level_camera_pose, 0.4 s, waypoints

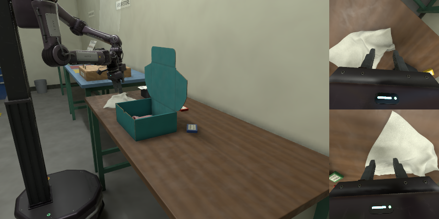R -286 344 1345, 15 98 9, -64 3 76, 44. L -315 334 1562, 8 100 2, 55 -6 83, 44. Base. Camera 446, 0 33 94, 100 0 0
R428586586515598509436503576044 L421584641508600502555494583044 B500500500

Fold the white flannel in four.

R413591584506600503425502566044 L420590641505600502588494548044
